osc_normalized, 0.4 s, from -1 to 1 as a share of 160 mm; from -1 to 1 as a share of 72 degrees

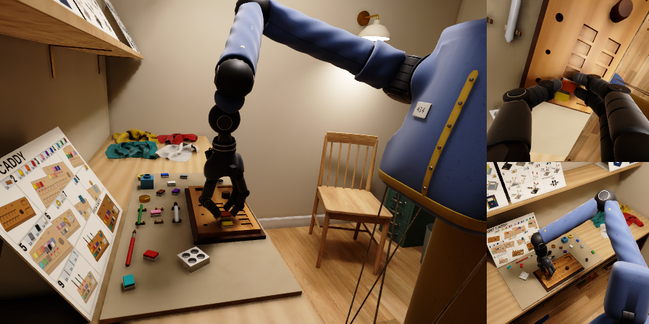R 674 -66 873, -6 -13 -99, -88 -45 12, 20, tips 0 -22 176, 15 18 176, -15 23 178. Base. Camera 740 645 1237, -15 -94 -30, -99 13 8

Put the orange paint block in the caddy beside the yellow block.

[-0.003, 0.021, -0.035, 0.000, 0.000, 0.000, 0.92, 0.000, -0.018, 0.008, 0.000, 0.007, 0.001, 0.000, 0.013, 0.003, 0.000, 0.000, 0.000]
